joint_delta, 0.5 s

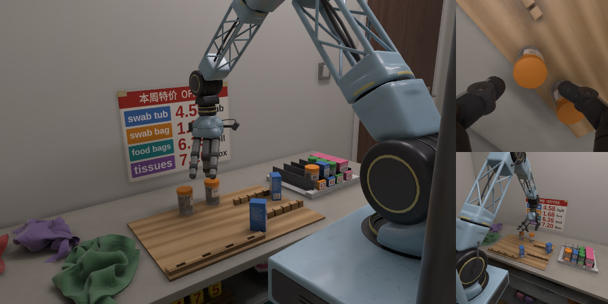R joints 11 33 8 99 -5 49 -135, 731 -47 143, -2 2 -100, -70 71 3, 64, tips 0 -45 176, 30 123 159, 0 43 178, -30 125 157. Torso joints 500. Camera -156 552 499, 76 -58 -28, -61 -79 -4

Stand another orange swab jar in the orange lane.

R502524500512495457504501t500500500i500503497m500501500r500501499
